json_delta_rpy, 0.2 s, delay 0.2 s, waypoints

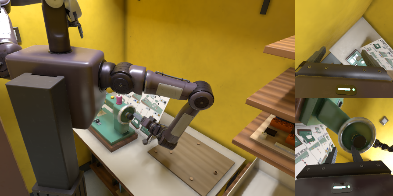R 314 -253 188, 65 76 0, -51 44 74, 43. L 601 213 554, 39 -1 -92, -1 -100 1, 110. Base. Camera -601 -372 822, 87 7 -48, 10 -99 6

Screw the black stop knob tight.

{"right": {"position": {"x": -18.0, "y": 14.5, "z": 26.0}, "rotation": {"roll": 0.1, "pitch": -0.3, "yaw": 0.1}}, "left": {"position": {"x": 0.9, "y": 0.0, "z": -0.6}, "rotation": {"roll": -0.1, "pitch": 0.5, "yaw": 0.0}}, "base": {"forward": -0.2, "left": -0.1, "turn_left": 0.0}}
